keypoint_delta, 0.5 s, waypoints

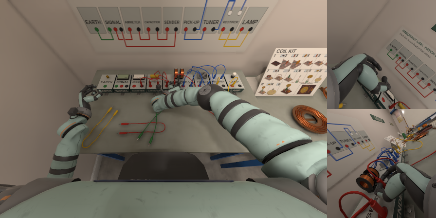R 71 508 495, 0 14 99, 100 0 0, 0, tips 15 30 89, 16 47 91, 5 38 53. L -290 377 329, 65 0 76, 76 0 -65, 11, tips 15 -23 90, 14 -57 91, 5 -37 62. Base. Head 0 55. Camera 576, 0 87 50, 100 0 0

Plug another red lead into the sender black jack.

R502501501496533492505533492t503518490i504481484m500500501 L500500500504500497497500503t500500500i499499500m500500499 B500500500 E500499
